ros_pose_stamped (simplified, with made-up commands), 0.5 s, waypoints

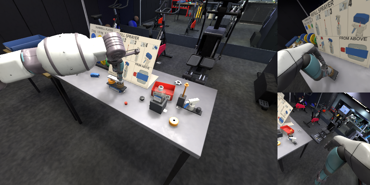R 480 -459 1271, 0 0 -100, 100 -1 0, 119, tips 21 -14 152, 30 130 154, 6 130 155. L 775 290 964, 1 -2 -100, -81 -59 0, 9, tips 23 -38 153, 24 -79 155, 9 -55 78. Base. Head 15 42. Camera 225 21 1372, 72 19 -67, 26 -97 0
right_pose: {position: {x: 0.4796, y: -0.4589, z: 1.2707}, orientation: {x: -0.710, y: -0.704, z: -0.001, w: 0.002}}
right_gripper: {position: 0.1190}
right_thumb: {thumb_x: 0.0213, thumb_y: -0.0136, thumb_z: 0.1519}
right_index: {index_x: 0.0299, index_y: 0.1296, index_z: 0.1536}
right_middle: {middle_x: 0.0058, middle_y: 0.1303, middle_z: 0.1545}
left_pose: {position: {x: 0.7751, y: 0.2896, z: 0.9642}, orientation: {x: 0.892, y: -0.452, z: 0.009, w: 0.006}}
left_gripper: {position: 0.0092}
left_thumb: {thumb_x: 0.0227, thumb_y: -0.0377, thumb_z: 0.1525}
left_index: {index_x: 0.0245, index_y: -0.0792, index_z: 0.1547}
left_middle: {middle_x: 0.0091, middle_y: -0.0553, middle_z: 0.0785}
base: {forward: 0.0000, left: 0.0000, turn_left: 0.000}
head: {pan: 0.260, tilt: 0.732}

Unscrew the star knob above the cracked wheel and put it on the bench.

right_pose: {position: {x: 0.4795, y: -0.4586, z: 1.2711}, orientation: {x: -0.707, y: -0.707, z: 0.000, w: 0.000}}
right_thumb: {thumb_x: 0.0212, thumb_y: -0.0135, thumb_z: 0.1519}
right_index: {index_x: 0.0300, index_y: 0.1295, index_z: 0.1536}
left_pose: {position: {x: 0.7748, y: 0.2899, z: 0.9655}, orientation: {x: 0.951, y: -0.309, z: 0.002, w: -0.001}}
left_gripper: {position: 0.0000}
left_thumb: {thumb_x: 0.0237, thumb_y: -0.0580, thumb_z: 0.1459}
left_index: {index_x: 0.0271, index_y: -0.0573, index_z: 0.1473}
left_middle: {middle_x: 0.0091, middle_y: -0.0553, middle_z: 0.0784}
base: {forward: -0.0001, left: -0.0002, turn_left: 0.000}
head: {pan: 0.261, tilt: 0.732}
